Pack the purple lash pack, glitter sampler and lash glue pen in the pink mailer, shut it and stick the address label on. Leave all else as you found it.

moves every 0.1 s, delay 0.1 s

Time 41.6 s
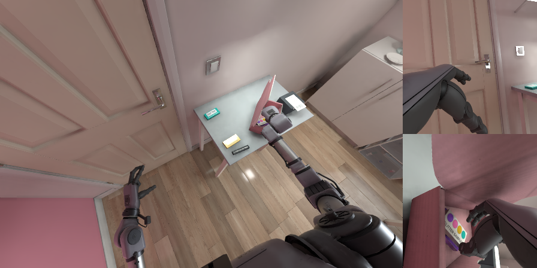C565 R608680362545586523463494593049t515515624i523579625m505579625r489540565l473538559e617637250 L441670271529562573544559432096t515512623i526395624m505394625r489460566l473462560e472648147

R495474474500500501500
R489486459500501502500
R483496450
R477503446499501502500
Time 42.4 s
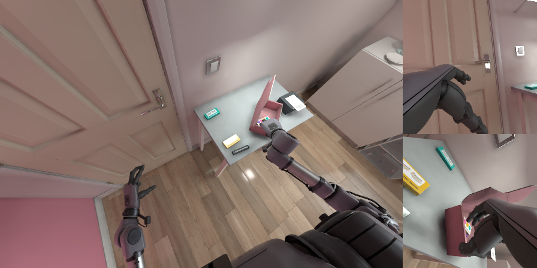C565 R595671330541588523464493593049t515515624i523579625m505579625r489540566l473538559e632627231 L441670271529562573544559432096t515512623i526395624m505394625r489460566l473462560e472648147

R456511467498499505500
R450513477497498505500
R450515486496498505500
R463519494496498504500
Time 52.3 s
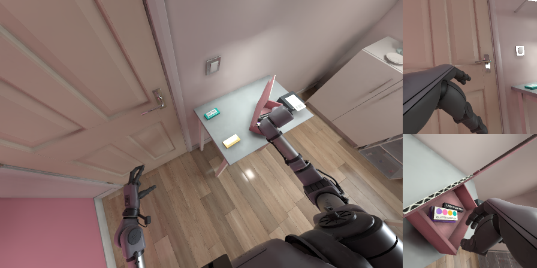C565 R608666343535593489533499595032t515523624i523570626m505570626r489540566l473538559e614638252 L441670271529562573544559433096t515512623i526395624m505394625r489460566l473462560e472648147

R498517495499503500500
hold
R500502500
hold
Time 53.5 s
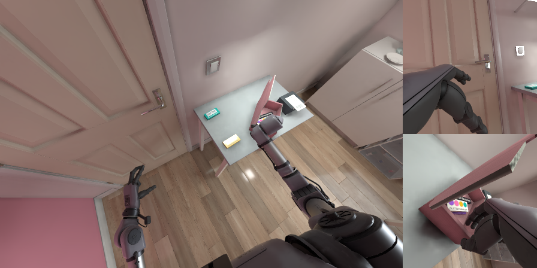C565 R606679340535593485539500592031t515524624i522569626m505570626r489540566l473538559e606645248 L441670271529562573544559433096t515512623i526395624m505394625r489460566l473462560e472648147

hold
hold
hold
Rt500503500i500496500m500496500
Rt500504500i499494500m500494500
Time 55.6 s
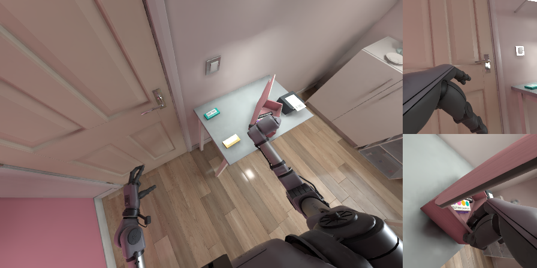C565 R604681341534593483545500590005t514535624i521554625m505555625r489540561l473538555e603646249 L441670271529562573544559433096t515512623i526395624m505394625r489460566l473462560e472648147

R482500510500513500500l500501498
R485500509500511500500
R490500506500507500500r500501498l500501498
R495500503
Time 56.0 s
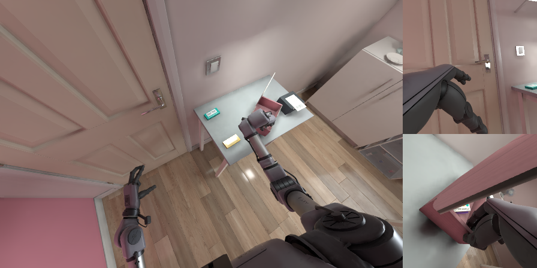C565 R598681344531593478558500582005t514535624i521554625m505555625r489540559l473539553e589649256 L441670271529562573544559433096t515512623i526395624m505394625r489460566l473462560e472648147

R499500500
Rr500501499l500501499
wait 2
Rt503515495i499493498m500493497r500501499
Rt501505499i500498499m500498499r500500499
Rt500499500i500501500m500501500r500499500
Rr500499501
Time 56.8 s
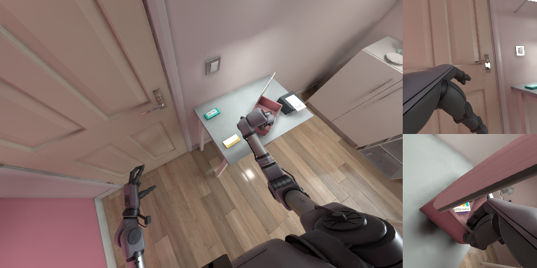C565 R597681345530593478560500580006t514534624i521555625m505556625r488542556l472540551e587649257 L441670271529562573544559433096t515512623i526395624m505394625r489460566l473462560e472648147

Rt500499500i500501500m500501500
Rm500501500
Rt500497500i500503500m500503500
Rt500493500i501508500m500508500r500499503l500499503
Rt500491500i501511500m500511500r500499505l500499504
Rt501493500i501510500m500509500r500499506l500499504
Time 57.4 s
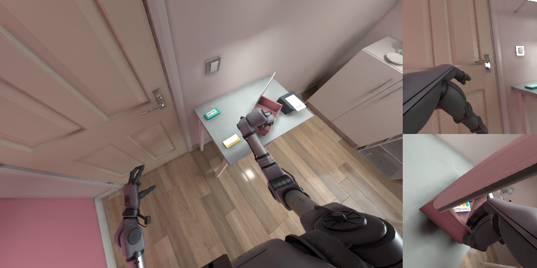C565 R597681345530593478560500580015t514530624i522559625m505560625r488541557l472540552e587649257 L441670271529562573544559433096t515512623i526395624m505394625r489460566l473462560e472648147

Rt501497500r500499506l500499504
Rl500499504
R500498500 L500499500
R500489500r500500501 L500493500
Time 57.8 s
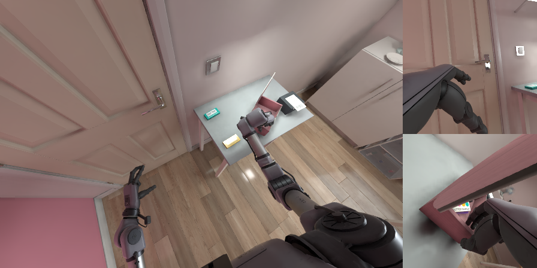C565 R597681345530593478560500580030t515524624i522569625m505569625r489540565l473538557e587649257 L441670271529562573544559433096t515512623i526395624m505394625r489460566l473462560e472648147

R499479499 L500486500
R496471495501500503500 L500478500
R492468488502499507500l500500501 L500475500
R486471478503498511500 L500477500
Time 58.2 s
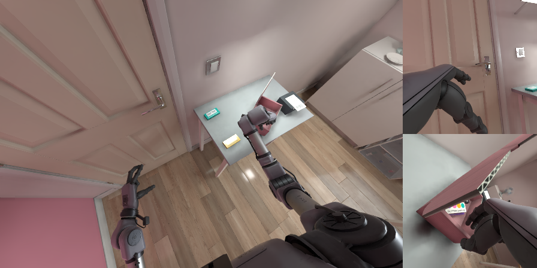C565 R596674344529593478560500580030t515524625i522569625m505569625r489540566l473538559e589648258 L441665271529562573544559432096t515512623i526395624m505394625r489460566l473462560e473648147

R482478471503497515500 L500483500
R480485469503496516500 L500491499
R480487471503496516500
R483490476503497513500
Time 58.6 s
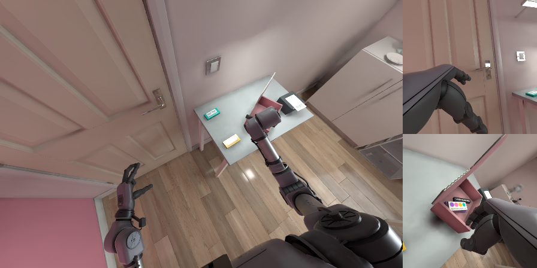C565 R589664334512598484555507583031t515524625i522569625m505569625r489540566l473538560e599647251 L440657271529562573544559432096t515512623i526395624m505394625r489460566l473462560e474648148

R487493483502498510500
R493497491
hold
hold
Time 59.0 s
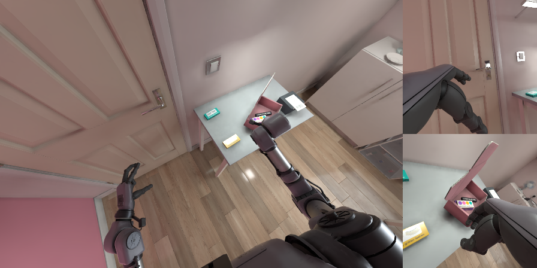C565 R583661326499599488551511585031t515524625i522569625m505569625r489540566l473538560e607645246 L441657271529562573544559432096t515512623i526395624m505394625r489460566l473462560e474648148

hold
B500499500
B499495498
B496486496
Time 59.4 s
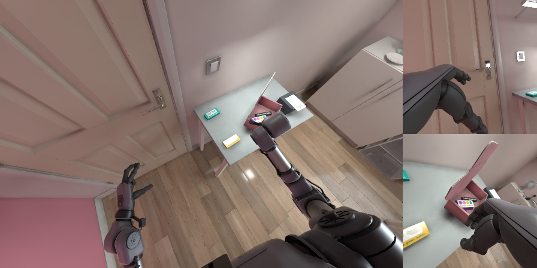C565 R582661326498599488551512585031t515524625i522569625m505569625r489540566l473538560e607645246 L440657271529562573544559432096t515512623i526395624m505394625r489460566l473462560e474648147

B492476493
B489465490
B487457486
B485449484
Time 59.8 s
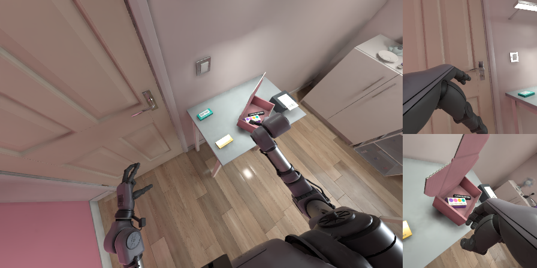C565 R582661326498599487552512585031t515524625i522569625m505569625r489540566l473538560e607645246 L440657271529562573544559432096t515512623i526395624m505394625r489460566l473462560e474648147

B482444483
B480438481
B479434480
R501500500 B479432479
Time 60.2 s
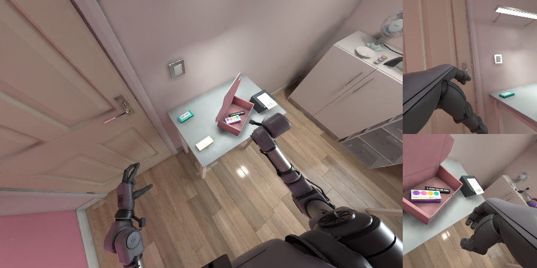C565 R583661326498599487552512585031t515524625i522569625m505569625r489540566l473538560e603645246 L441657271529562573544559432096t515512623i526395624m505394625r489460566l473462560e471648147

B479432479
B479434479
B480437480
L499500500 B481440482
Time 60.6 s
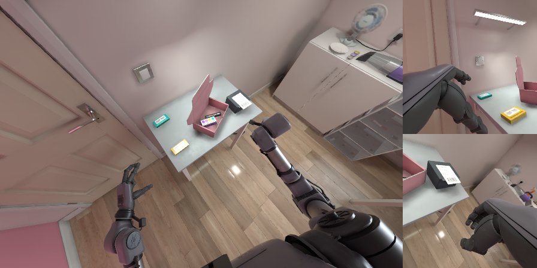C565 R582661326498599488551512585031t515524625i522569625m505569625r489540566l473538560e603645246 L441657271529562573544559432096t515512623i526395624m505394625r489460566l473462560e471648147

B483446484
B485453486
B488462488
B491472491
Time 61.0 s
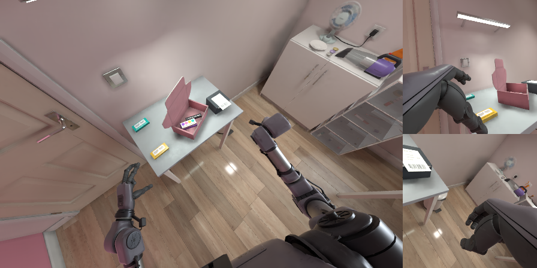C565 R583661326498599488551512585031t515524625i522569625m505569625r489540566l473538560e605645246 L441657271529562573544559433096t515512623i526395624m505394625r489460566l473462560e472648147

B495481494
B498491497
hold
hold
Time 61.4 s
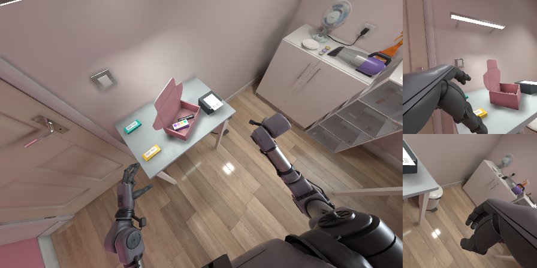C565 R583661326498599488551511585031t515524625i522569625m505569625r489540566l473538560e607645246 L441657271529562573544559433096t515512623i526395624m505394625r489460566l473462560e474648148

hold
hold
hold
R500503500e500503500 L500503500e500503500
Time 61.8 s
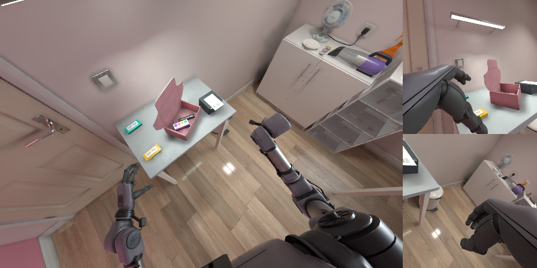C565 R583661326498599488551512585031t515524625i522569625m505569625r489540566l473538560e607645246 L441657271529562573544559433096t515512623i526395624m505394625r489460566l473462560e474648148

R500509500e500509500 L500509500e500509500
R500517500e500517500 L500517500e500517500
R500523500e499522499 L500523500e500521500
R500528500e498524497 L500528500e499523499
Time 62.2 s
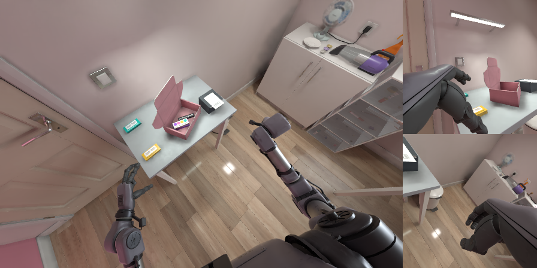C565 R583661326498599488551511585031t515524625i522569625m505569625r489540566l473538560e607645246 L441658271529562573544559433096t515512623i526395624m505394625r489460566l473462560e474648148

R500527500e499523497 L500527500e499522499
R500523499e500522499 L500522500e500521499
R500520500e500521500 L500520500e500522500
R500521500e500522500 L500521500e500522500
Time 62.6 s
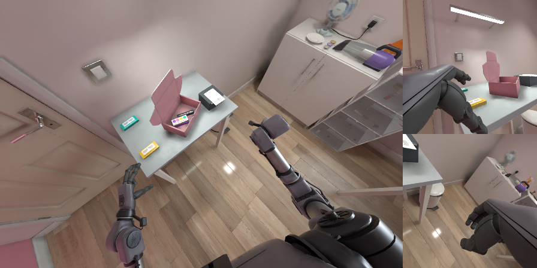C565 R583663326498599487551512585031t515524625i522569625m505569625r489540566l473538560e606644245 L441659271529562573544559433096t515512623i526395624m505394625r489460566l473462560e474647147

R500521500e500522501 L500522500e500522500
R500522500e500522500 L500522500e500522500
R500520500e500521501 L500520500e500521500
R500518500e501520502 L500518500e500521500
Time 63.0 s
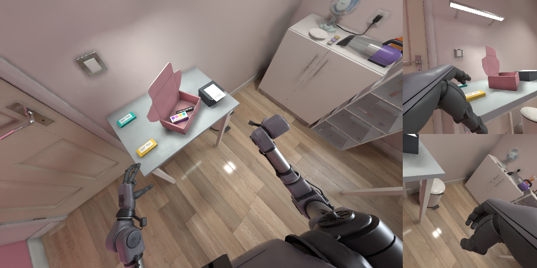C565 R583663326498599488551512585031t515524625i522569625m505569625r489540566l473538560e606644245 L441659271529562573544559433096t515512623i526395624m505394625r489460566l473462560e474647147

R500512500e502517504 L500512500e501519501
hold
hold
L500499500
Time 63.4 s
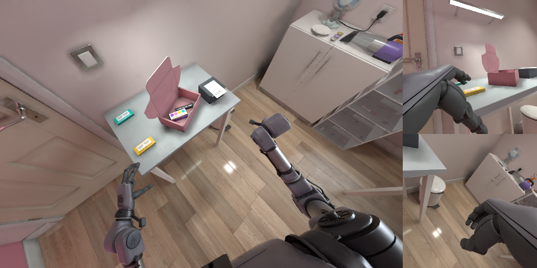C565 R583660326498599488552511585031t515524625i522569625m505569625r489540566l473538560e607645246 L441657271529562573544559433096t515512623i526395624m505394625r489460566l473462560e474648148

hold
hold
R492496507501499503500t500498500i500503500m500503500 L500498504500504499500t500497501i500502501m500503500
R482492515502498507500t500494500i501506500m500507500 L500495509500508497500t500494501i499506501m500506500
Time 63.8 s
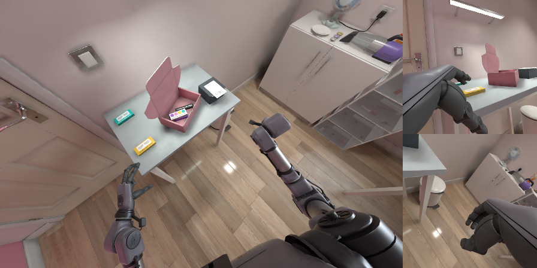C565 R582661326498599488551512585031t515524625i522569625m505569625r489540566l473538560e607645246 L441657271529562573544559432096t515512623i526395624m505394625r489460566l473462560e474648148

R470487524503498511500t500491500i501509500m500509500 L498491515499512495500t500491501i499509501m500509500
R464484528504497513500t500489500i501511500m500511500 L498489518499515494500t500490500i499510500m500510500
R462482531505497514500t500489500i501511500m500511500 L499487520499517493500t500490500i499510500m500511500
R460482532505497515500t500488500i501511500m500511500 L500486520498518493500t500490500i499510500m500511500
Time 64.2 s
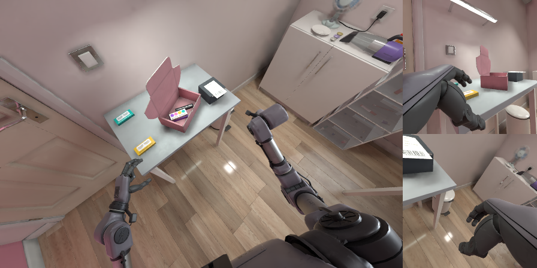C565 R569655336483598492546515588052t515514625i524580625m505580625r489540566l473538560e599646254 L441653277546560565534556425081t515501624i525406626m505405625r489460566l473462560e459649151

R460482532504497515500t500488500i501511500m500511500 L499486520498518493500t500494500i500504500m500505500
R461482532504496515500t500488500i501511500m500511500 L499486520498518493500t500494500i500504500m500505500
R460482533505496515500t500491500i501509500m500509500 L499485520498518492500t500495500i500501500m500502500
R460483533505497515500 L499485520498518492500t501481499i499509500m500509499r500499498l500500498
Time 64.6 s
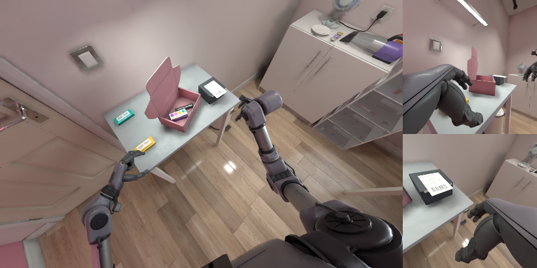C565 R554648348465594496539519590077t515501625i525593625m505593625r489540566l473538560e586646265 L442648284565556551521551417066t515493624i524413626m505412625r489460566l473462560e439649162

R460483532504497515500 L499485519498518492500t500499500i500502500m500502500r500499500l500500499
R460484532504497515500 L498486519498518492500r500500501
R459484533504497515500 L499486520499518493500l500500501
R460486533504497514500 L499486520499517493500
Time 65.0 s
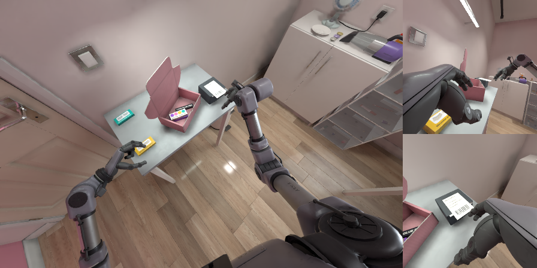C565 R534640364444583499529521593088t515496625i525598625m505598625r489540566l473538560e574642274 L442641292583548528502547412057t515489624i524416626m505417625r489460566l473462559e429648180

R460488533504497514500 L500486520499517492500
R458489533504497514500 L500486522499517492500
R459490533504497514500 L503487527499516493500
R458491534504497514500 L506488531499515494500
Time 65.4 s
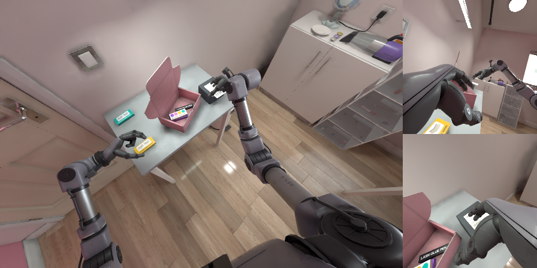C565 R517634378429570499520521596088t515496625i525598625m505598625r489540566l473538560e563637283 L443635300592539506486547413059t515491624i524416626m505416625r489460566l473462559e426644201

R457491534504498514500 L509492530499510496500
R457492532503498513500 L509497523
R456495528502499511500 L506501512
R457496525502499508500
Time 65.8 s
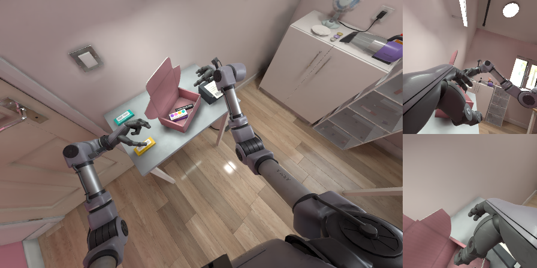C565 R498630391417556499512520597088t515496625i525598625m505598625r489540566l473538560e552628290 L446632310594534494478547414059t515491624i524416626m505416625r489460566l473462559e429639220

R463498518502500505500
R474500511
R487502505
R496501502
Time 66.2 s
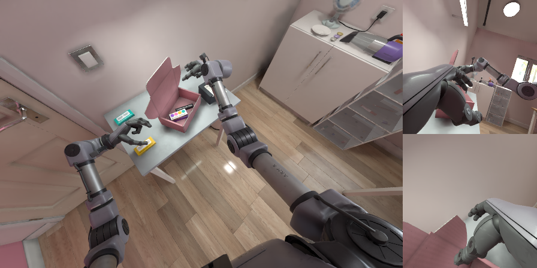C565 R484628398414550499510519598088t515496625i525598625m505598625r489540566l473538560e543618295 L446632311594534494478547414059t515491624i524416626m505416625r489460566l473462559e430639221

hold
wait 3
R500501500 L499500500
R499501499
hold
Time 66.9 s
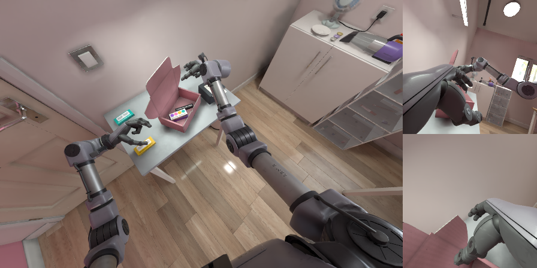C565 R484628398414550500511519598088t515496625i525598625m505598625r489540566l473538560e542617295 L446632311594534495478547414059t515491624i524416626m505416625r489460566l473462559e430639221

hold
hold
R490500502 L502500506
R480500504 L504500511
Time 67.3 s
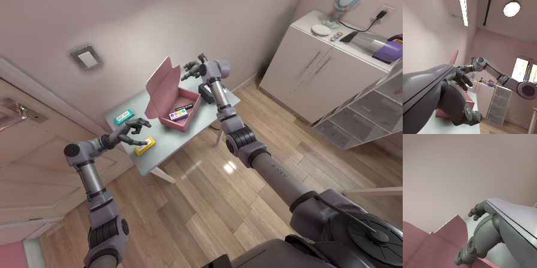C565 R484629398414550500511519598088t515496625i525598625m505598625r489540566l473538560e541617295 L446632311594534495478547414059t515491624i524416626m505416625r489460566l473462559e430639221

R473500505 L506500514
R474500505 L505500513
R480501500 L504500508
R486500496
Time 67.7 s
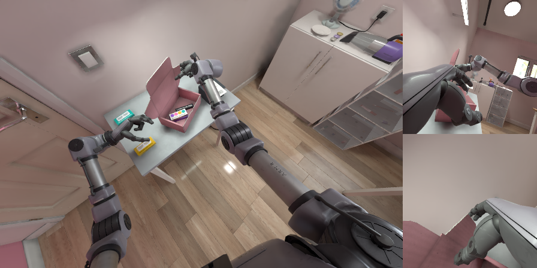C565 R475629400414550499510519598088t515496625i525598625m505598625r489540566l473538560e535611297 L448632315594534494478547414059t515491624i524416626m505416625r489460566l473462559e432637226

R495501494500504500500
R502501494500508500500
R506500493500512500500
R508500491500513500500
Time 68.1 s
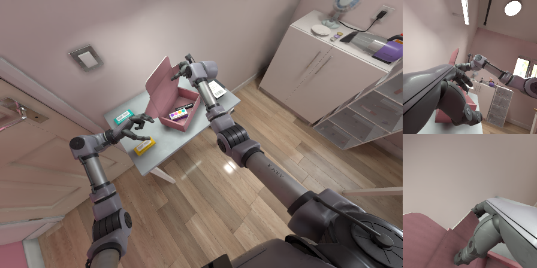C565 R472629398414551504516519597088t515496625i525598625m505598625r489540566l473538560e533613294 L448632316594534495478547414059t515491624i524416626m505416625r489460566l473462559e432637227

R512500486500510500500
R515500480 Lm500499500
R514500474
R511501469i499495501m500496500
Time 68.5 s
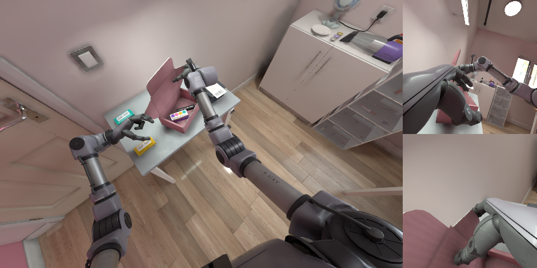C565 R476629395415551516529518594090t515496625i525601625m505601625r489540566l473538560e532623286 L448632316594534495478547414059t515491624i524416626m505417625r489460566l473462559e432637226

R504502464i499490503 Lm500496500
R500502464i499489503m500494500 Lm500495500
R494501470i499492502m500496500
R491500479 Lm500497500
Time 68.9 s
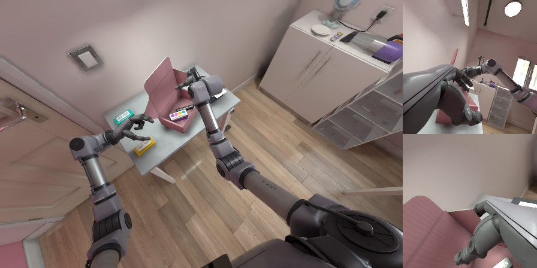C565 R480629382415551516529518594089t515496625i525600625m505599625r489540566l473538560e533633276 L448632316594534496479547414059t515491624i524416626m505417625r489460566l473462559e432637226

R498500495
R508499510 L499500500
R514497525500500500500m500501501 L496500499
R514493532i500499500m500502500 L492500498
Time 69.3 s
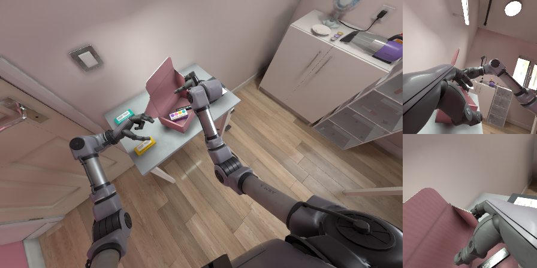C565 R480629377415551516529519594086t515496625i525596626m505596625r489540566l473538560e532634273 L448632316594534495478547414061t515491624i524416626m505414625r489460566l473462559e432637226

R511486533503497500500i500503499m500502500 L489500499m500501500
R509479527507494499500i500504499m500501500 L490500501m500502500
R505474512510492498500 L494499502
R499474495511491498500
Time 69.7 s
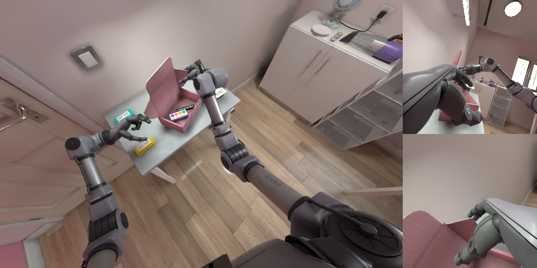C565 R484625389415550515526516595087t515496625i525596626m505598625r489540566l473538560e538628285 L445632316594534495478547414061t515491624i524416626m505414625r489460566l473462559e429635226

R491481481511490498500
R485489475509490499500
R482495482505493500500
R482498493502497500500
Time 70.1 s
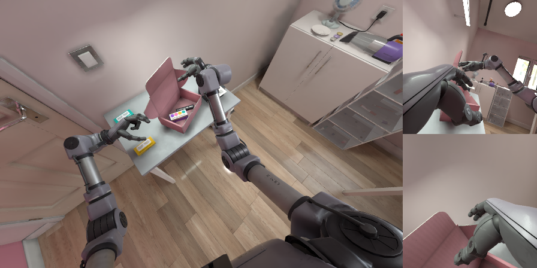C565 R483616386415551511513501599088t515496625i525598625m505598625r489540566l473538560e538629283 L444632316594534495478547414060t515491624i524416626m505415625r489460566l473462559e429635227

R488500500
hold
hold
hold
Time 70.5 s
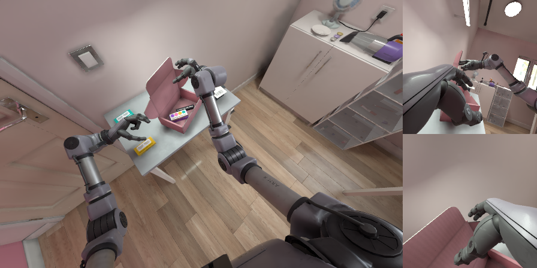C565 R477615382414551509509497600088t515496625i525598625m505598625r489540566l473538560e534628282 L444632316594534495478547414060t515491624i524416626m505415625r489460566l473462559e429635227

R492500502500501500500 L499500501500501500500
R483500504500502500500 L499500502
R478499504500503500500 L498500503500502500500
R479499502500503500500 L498500503500502500500
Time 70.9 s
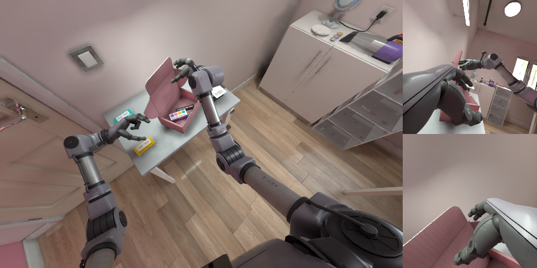C565 R473615383414551510510498599088t515496625i525598625m505598625r489540566l473538560e532627282 L444632316594534494477547414060t515491624i524416626m505415625r489460566l473462559e429634228

R484500498 L498500502500502500500
R489500495 L499500502500502500500
R495501496 L503500502
L507500503
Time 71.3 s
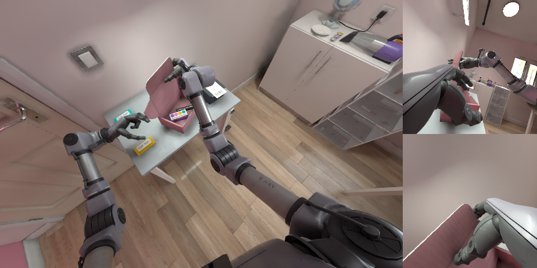C565 R467615383415551512513498599088t515496625i525598625m505598625r489540566l473538560e527625281 L443632317594534491475547415060t515491624i524416626m505415625r489460566l473462559e428632230

L511501500
L515500498
L520500498
L525500500
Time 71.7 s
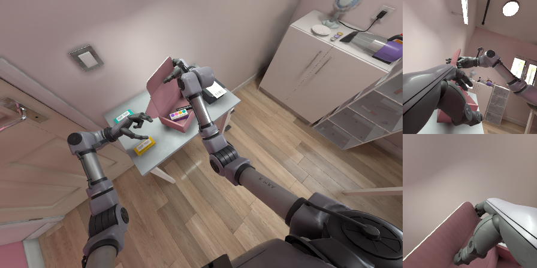C565 R466615383415551512513498599088t515496625i525598625m505598625r489540566l473538560e526625280 L447632317594534491475547415060t515491624i524416626m505416625r489460566l473462559e431634230

L529500506
R499500499t501499499 L532500513
Ri499494502 L530500521m500496500
Rt500499500 L524500526m500495500
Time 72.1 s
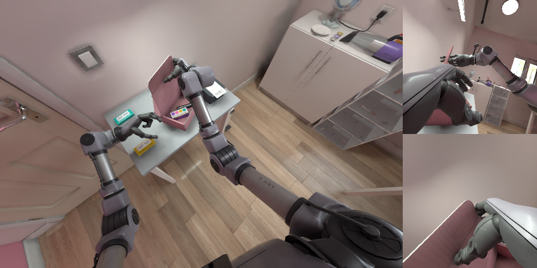C565 R467615383415551512513498599090t515496625i526603624m505598625r489540566l473538560e527625281 L458632319594534491475547415058t515491624i524416626m505419625r489460566l473462559e439637230

Ri499493502 L514499527m500495500
R501500499i499494502 L507499523m500495500
R510499502t500501500 L499500505
R520499503 L494500484
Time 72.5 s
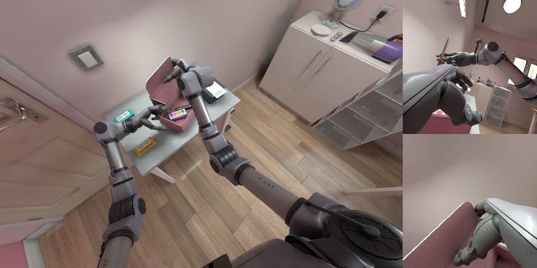C565 R466615383415551512513498599089t515494624i525598626m505598625r489540566l473538560e526625280 L465632328594534491475547415060t515491624i524416626m505416625r489460566l473462559e444632239

R529497498502500500500i500498500 L487501470
R532495493504499499500i500502499 L480500468501499501500
R526490496508497496500i500504499 L469497480503495503500m500501500
R516485502513495494500 L462493497505490505500m500502500
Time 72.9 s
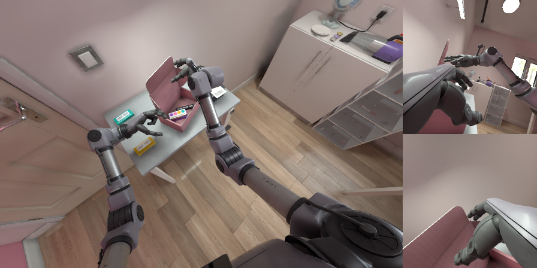C565 R477614382415551513512495599086t515495624i525595626m505598625r489540566l473538560e533629281 L460632320593535492475547415061t515491624i524416626m505413625r489460566l473462559e441637231

R507482506516494493500 L464490516507487507500
R502483505516494493500 L471489530508486508500m500502500
R500485503516494493500 L479490538508486509500
R499486502516494493500 L484490542508486509500
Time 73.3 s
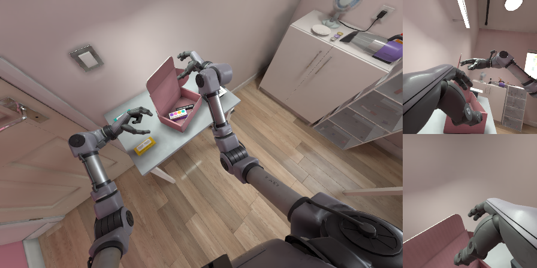C565 R481607383419556518503474596088t515495624i525598626m505598625r489540566l473538560e537629283 L446629325590543511485553416060t515491624i524416626m505415625r489460566l473462559e433635229

R497487499517493493500 L490490546509485509500
R495488497516493493500 L496490548509485510500
R494491494516493493500 L502489549508486510500
R493492493516493493500 L506489548508486510500
